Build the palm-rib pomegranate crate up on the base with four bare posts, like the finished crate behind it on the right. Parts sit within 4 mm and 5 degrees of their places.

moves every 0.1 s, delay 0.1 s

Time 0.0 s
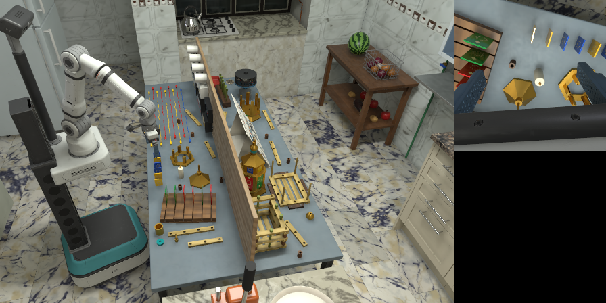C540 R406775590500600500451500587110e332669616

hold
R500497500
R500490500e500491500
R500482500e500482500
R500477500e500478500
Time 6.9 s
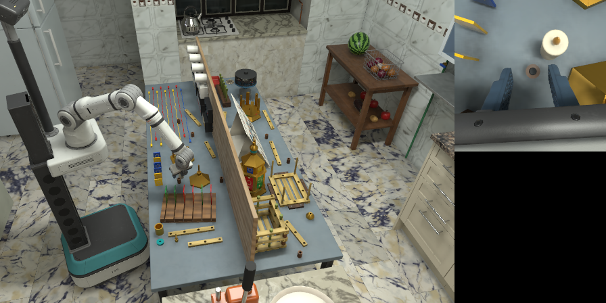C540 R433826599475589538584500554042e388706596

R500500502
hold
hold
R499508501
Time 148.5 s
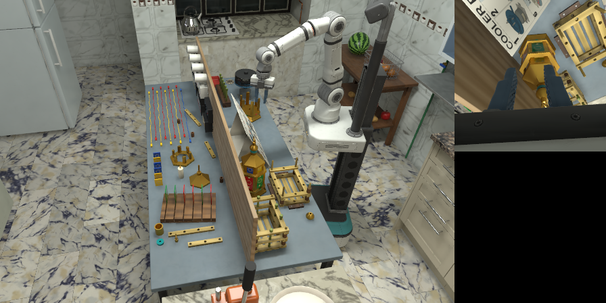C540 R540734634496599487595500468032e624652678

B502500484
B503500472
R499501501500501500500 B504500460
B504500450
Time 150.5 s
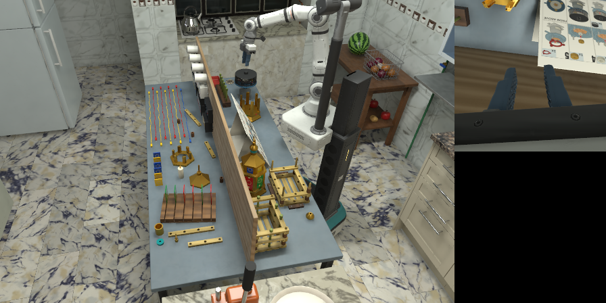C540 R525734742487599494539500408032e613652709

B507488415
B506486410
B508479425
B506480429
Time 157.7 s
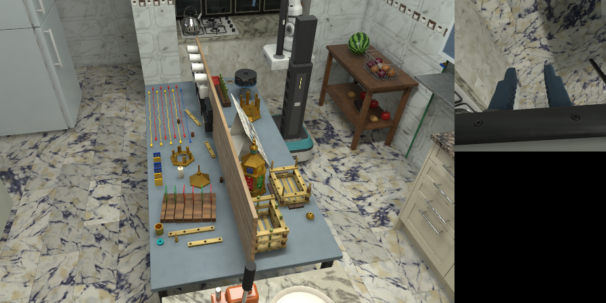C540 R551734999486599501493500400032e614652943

hold
hold
hold
hold
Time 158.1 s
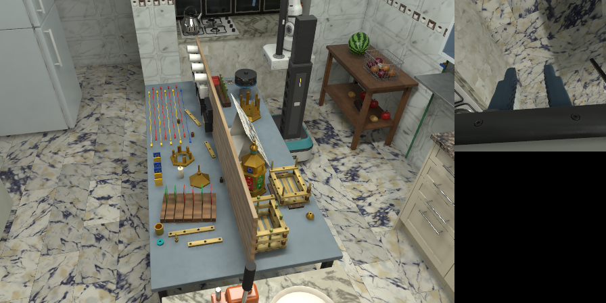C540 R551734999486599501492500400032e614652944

hold
B500500500
B502500503
B506500509
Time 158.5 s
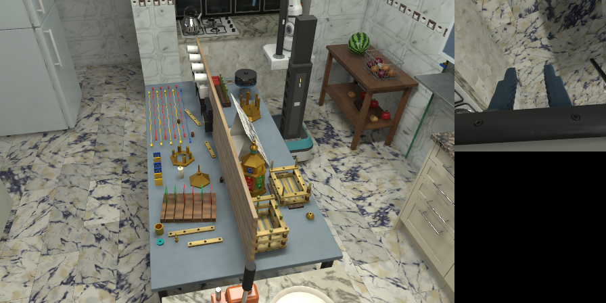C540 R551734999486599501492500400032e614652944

B510500518
B514500528
R499500499 B519501538
B523501546
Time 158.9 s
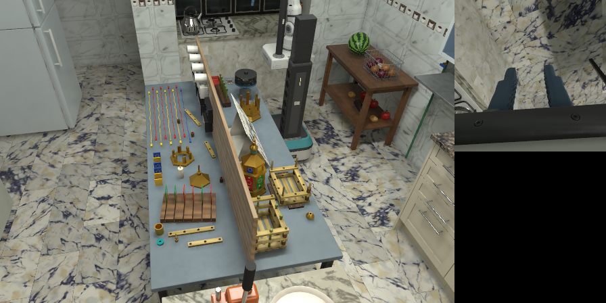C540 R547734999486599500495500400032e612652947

B527501550
B530502555
B534502562
R499500500 B537503569
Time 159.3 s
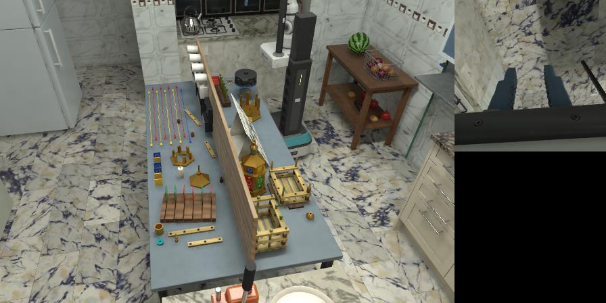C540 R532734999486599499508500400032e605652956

B540504574
B542505581
B545506585
B548508589
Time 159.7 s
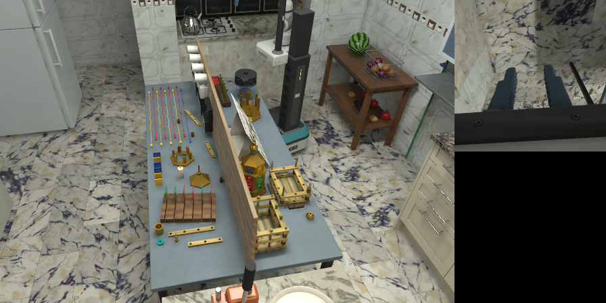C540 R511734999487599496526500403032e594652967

R498501500 B549509592
B550509597
B553512596
B555514593
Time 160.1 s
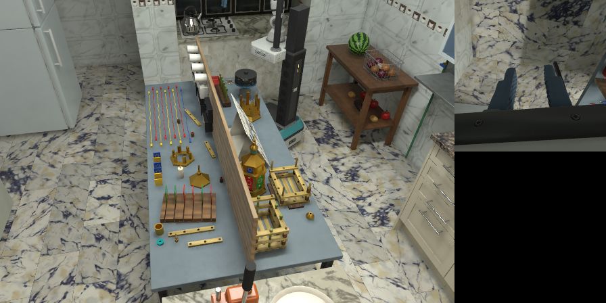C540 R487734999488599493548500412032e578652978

B553512592
B552512593
B556518582
B555519582
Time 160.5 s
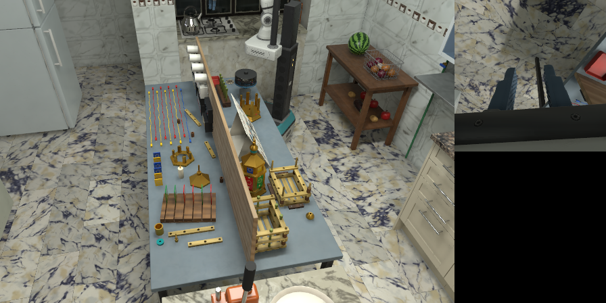C540 R464733983490599490570500429032e557652985

B551514579
B552518579
B552522570
B548519570
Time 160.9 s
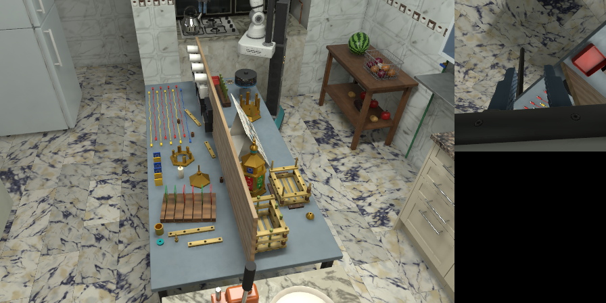C540 R446733962492599487586500449032e534652986

B544518570
B544522562
B539524558
B534521555
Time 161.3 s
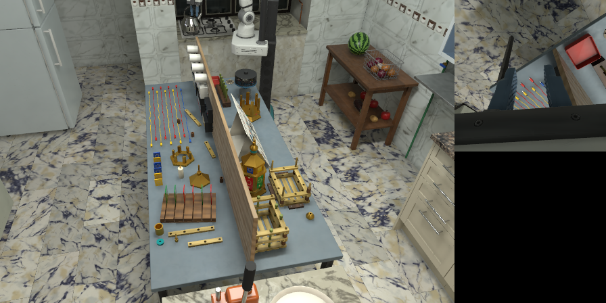C540 R432733940495599486595500468032e515652983

B531523550
B528527539
B523526536
B518525532
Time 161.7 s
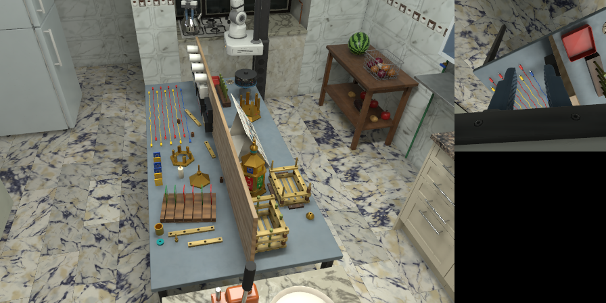C540 R425734922498599486599500484032e500652979

R504496505 B515528520
B511530512
R498502497 B506529506
B503530498
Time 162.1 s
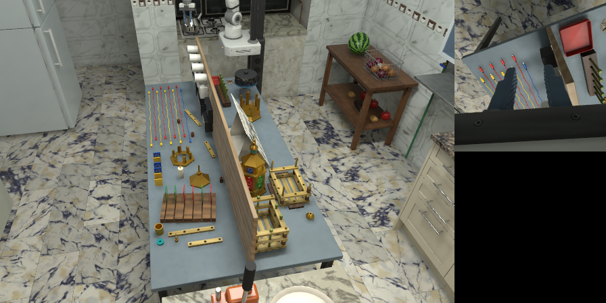C540 R424734911500599486600500494032e493652976

hold
B501530494
B505530497
B509530498
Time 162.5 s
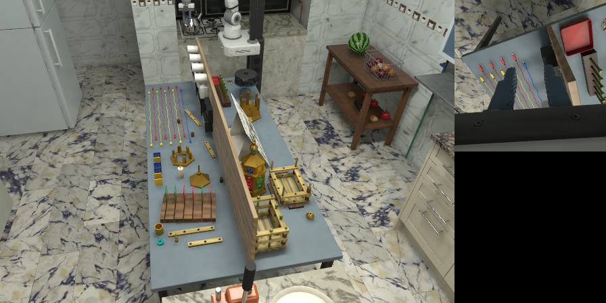C540 R423734911499599486600500494032e492652976

R499500500 B513530492
B516530487
B519529484
B522529483
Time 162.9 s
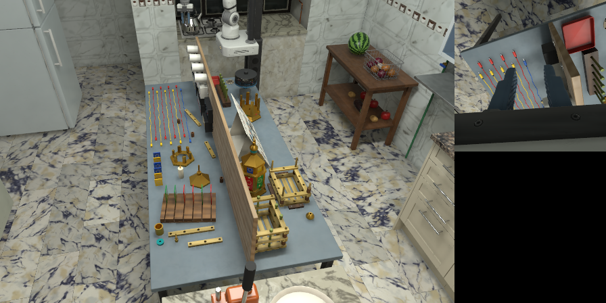C540 R420734908500599486600500496032e487652974

B525529483
B528528482
B531528482
B534527482
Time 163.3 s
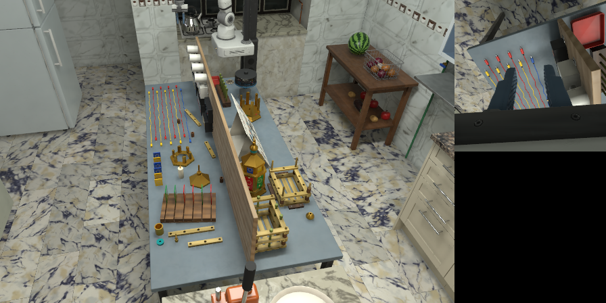C540 R410734905500599486600500497032e477652971

B537527482
B539526482
B541526482
B544525482
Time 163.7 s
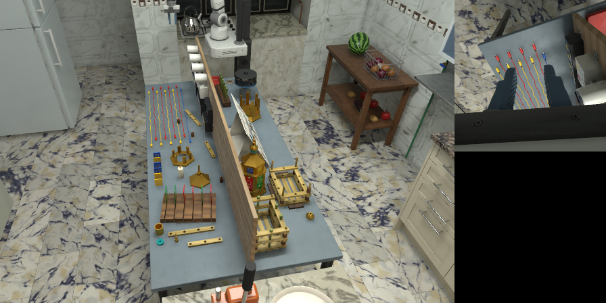C540 R393734901500599486600500497032e458652967

B546524482
R499501500 B547524481
B549523481
B551522481
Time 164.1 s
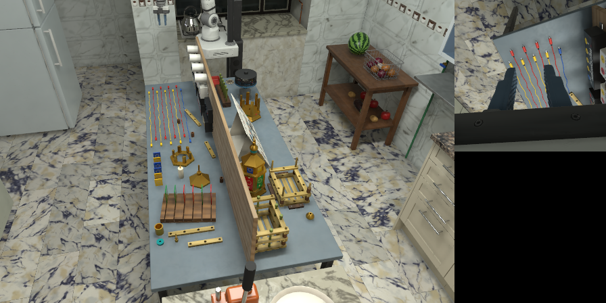C540 R377734897500599486600500497032e444652963

B552521481
B553521481
B553520481
B554519481
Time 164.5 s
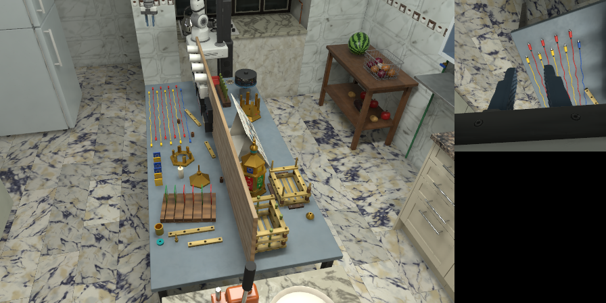C540 R355734892500599486600500497032e423652958

B555518481
B556518481
B556517481
B556516481
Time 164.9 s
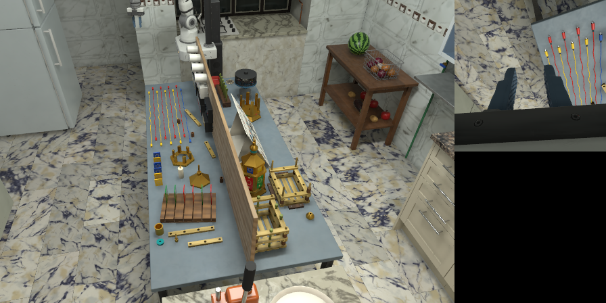C540 R333734887500599486600500497032e400652953

B555515481
B555514481
B554514481
B554513481
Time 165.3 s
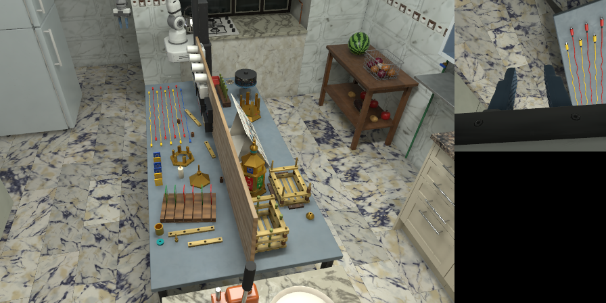C540 R310734881500599486600500497032e377652947

B553512481
B551511481
B550511481
R501499501 B549510480
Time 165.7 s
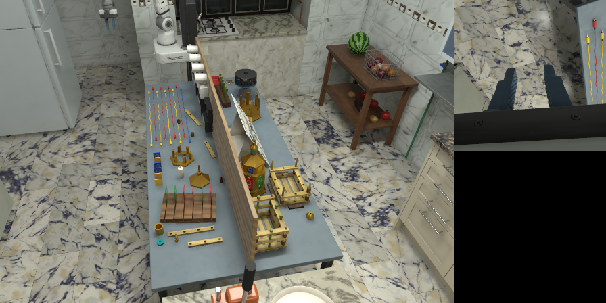C540 R288734876500599486600500497032e355652942

B547509480
B545509480
B543508480
R500500500 B541508480
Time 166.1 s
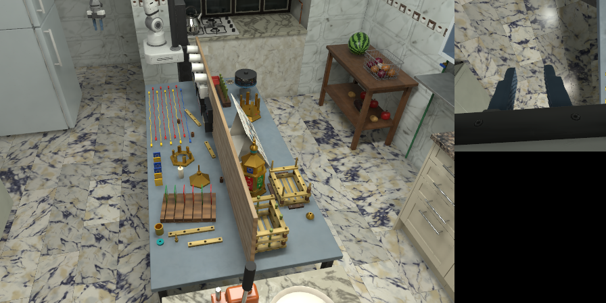C540 R268734871500599486600500497032e335652937

B539507480
B536506480
B533506480
B531506480
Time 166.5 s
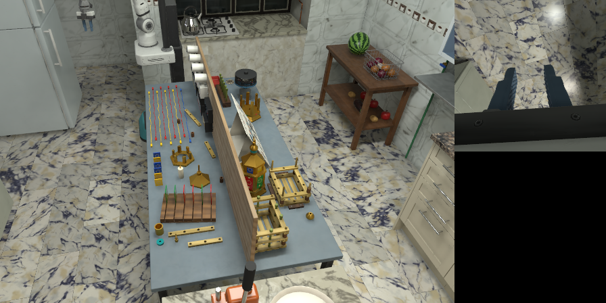C540 R251734867500599486600500497032e319652933

B528505480
B525505480
B522505480
B519504480
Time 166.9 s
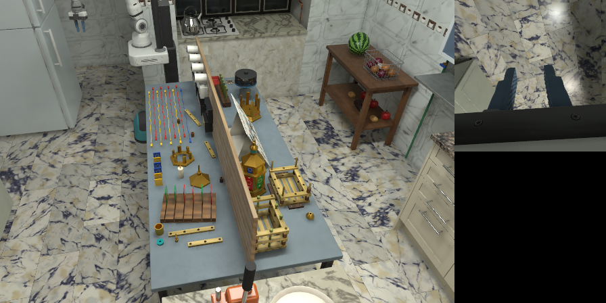C540 R240734864500599486600500497032e307652930

B516504480
B513504481
B510503483
B507503485
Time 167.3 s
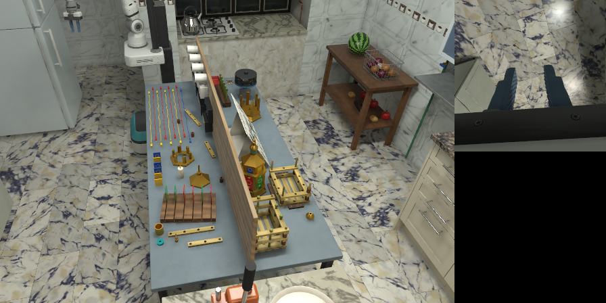C540 R232734863500599486600500496032e300652929

hold
B502503493
B504502501
B509502509
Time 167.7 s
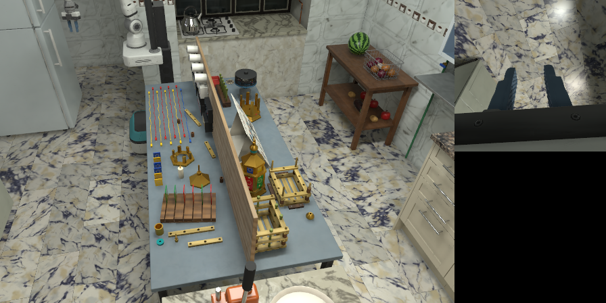C540 R229734864500599486600500494032e298652929

B513502520
B518502530
R501500499 B522503540
R501500499 B527504547
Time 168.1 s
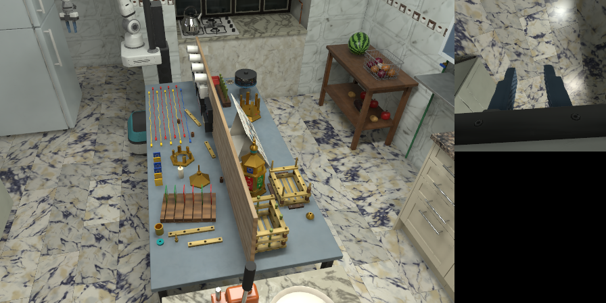C540 R227734859500599486600500498032e294652926

B531504552
B535504556
B537504561
B540505568
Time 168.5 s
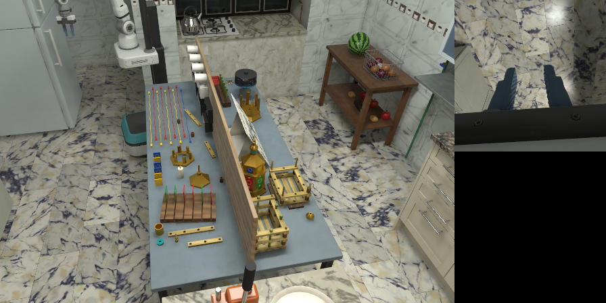C540 R228734843502599486599500512032e284652918

R501500499 B543506574
B545507579
B547507584
B551510590
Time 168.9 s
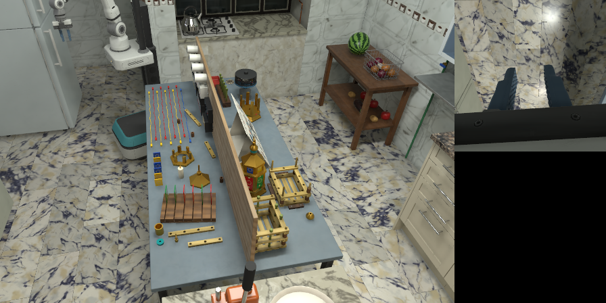C540 R231734821504599487595500530032e273652906

R501500498 B555513590
B553509586
B552509590
B557515582
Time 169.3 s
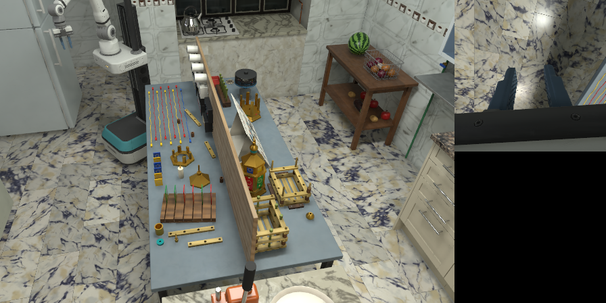C540 R244735794508599489584499554032e262652888

B556515582
B554509578
B556513579
B557518575
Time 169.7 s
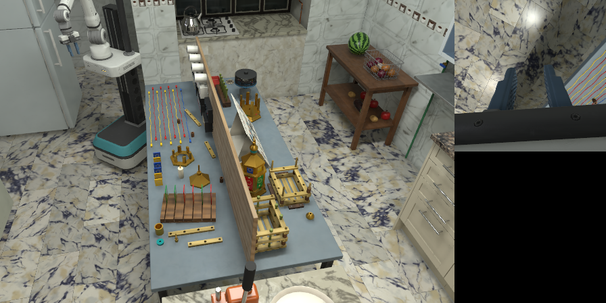C540 R263734772510599491568499574032e256652866

B553514575
B550512576
B550517568
B547519567
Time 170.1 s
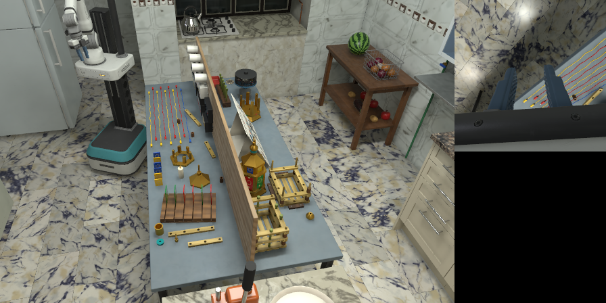C540 R282733755512599493548500588032e255652844

B541515565
B539518561
B538523549
R506505493 B533522548
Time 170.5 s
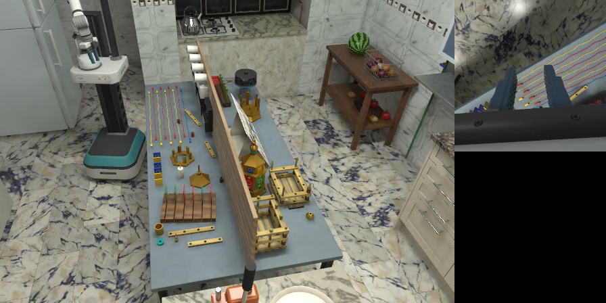C540 R303733744514599496529500596032e258652825

B528520544
B525523535
B521525527
B515524524
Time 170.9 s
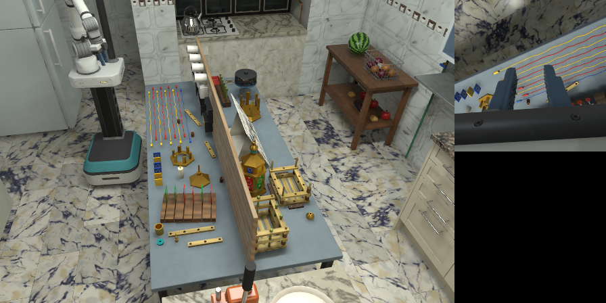C540 R319733737514599498515500599032e262652811

B511525517
B508527505
B504527498
R501501499
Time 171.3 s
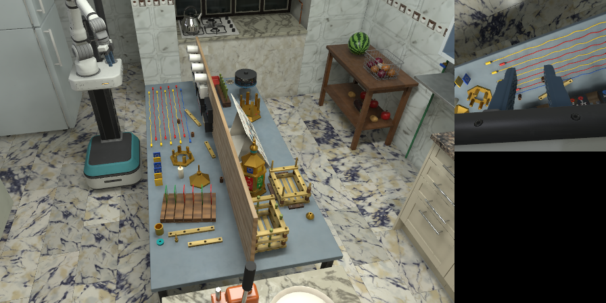C540 R329734735514599499507500600032e265652805

R497498502
hold
hold
hold
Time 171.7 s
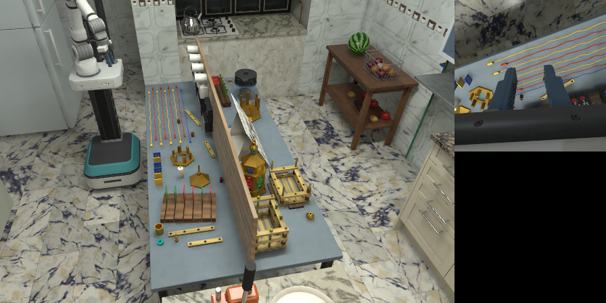C540 R327734735514599499508500600032e264652805

hold
hold
hold
hold
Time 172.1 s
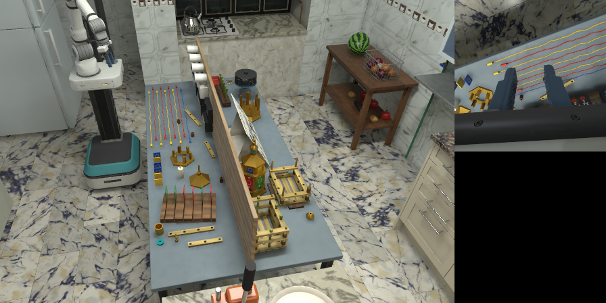C540 R327734735514599499508500600032e264652805

hold
B500500500
B502500500
B505500500
B508500499
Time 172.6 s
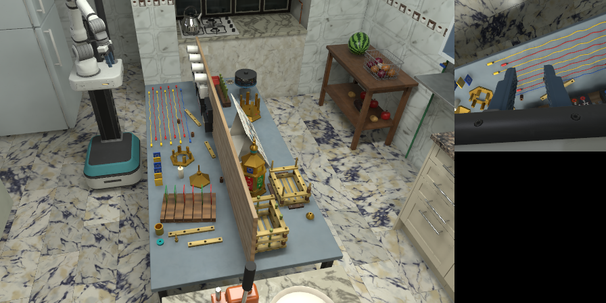C540 R328734735514599499508500600032e265652805

B511500499
B514500498
B517500498
B520500497
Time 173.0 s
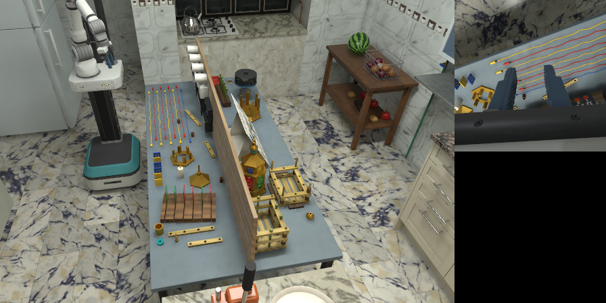C540 R328734730514599499508500600032e265652800

B523500496
B526500495
B529500494
B532499493
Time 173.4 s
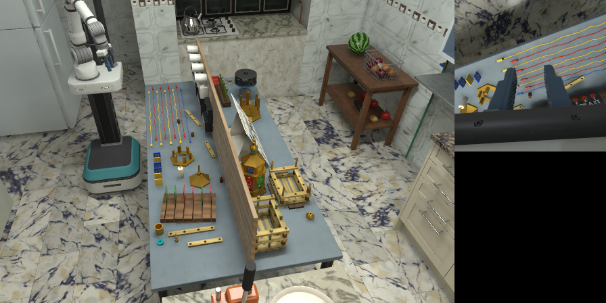C540 R330734721514599499508500600032e267652791

B534499492
B536499491
B539499489
B541498488
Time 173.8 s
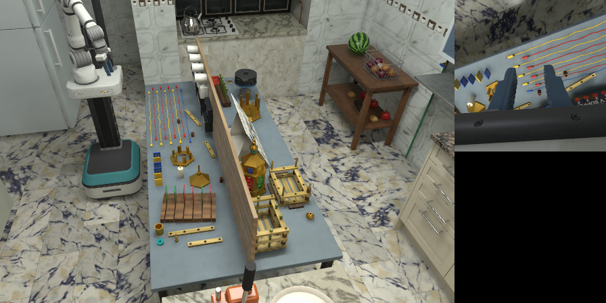C540 R333734706514599499508500600032e270652777

B543498487
B545498488
B547497488
B548497489
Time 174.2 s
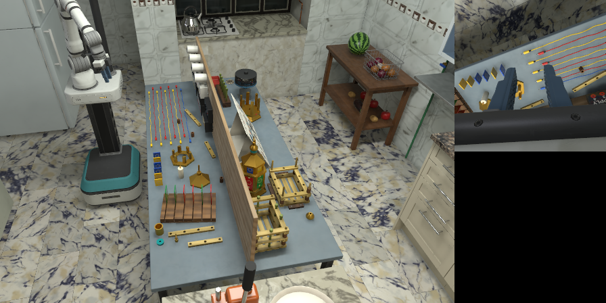C540 R335734687514599499509500600032e273652758

B549497491
B551497493
B553497495
B553497497
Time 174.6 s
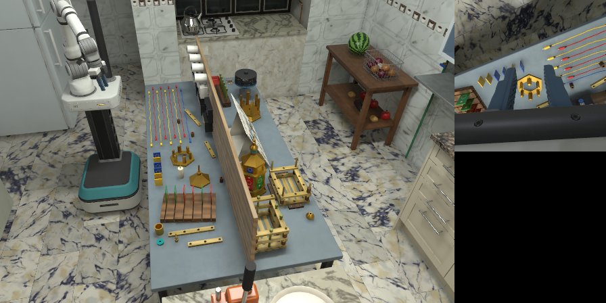C540 R336734664514599499512500599032e276652737

B554497498
B555497500
B555497501
B555498502
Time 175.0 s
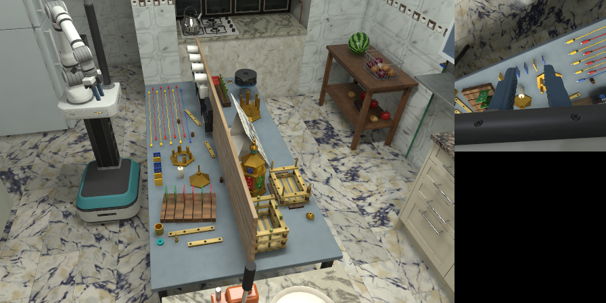C540 R337734639514599498514500599032e278652713

B555498502
B555498502
B555498502
B555498502
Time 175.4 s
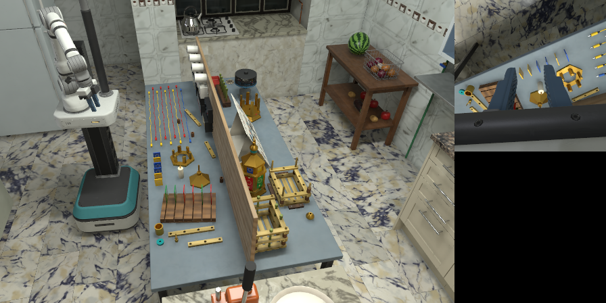C540 R339734615514599498515500599032e281652690

B554498502
B553498503
B552498503
B551498503
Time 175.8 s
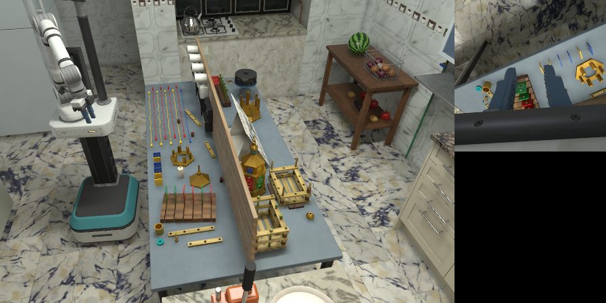C540 R340734590514599498517500599032e284652666

B549498503
B548498503
B547498503
B545498503
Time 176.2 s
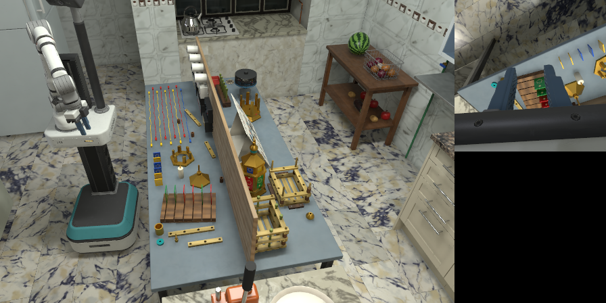C540 R341734568514599498518500598032e286652645

B542498504
B540498504
B539498504
B536498504
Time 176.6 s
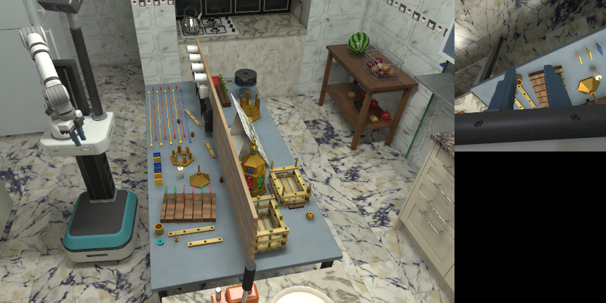C540 R342734549514599498519500598032e287652626

B533498505
B531498505
B529498506
B526498506
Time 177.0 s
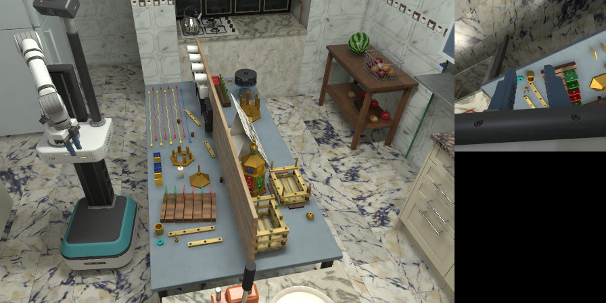C540 R342734534514599498520500598032e288652612

B523498506
B520498505
B517498505
B514498504
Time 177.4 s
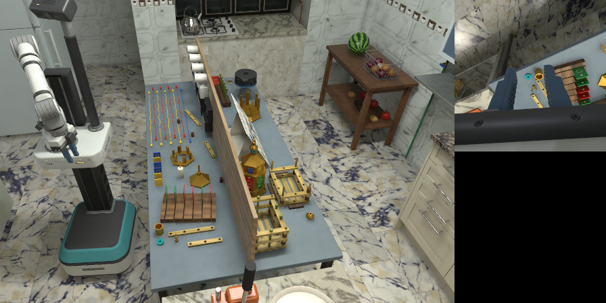C540 R343734524514599498520500598032e289652601

B511498504
B507498504
B504498504
B502498505
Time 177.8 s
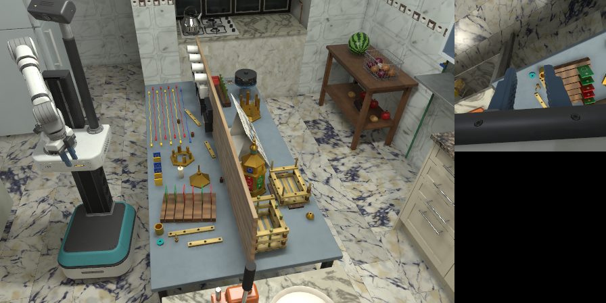C540 R343734519514599498520500598032e289652597

B501498509
B501498515
B502499523
B503499533
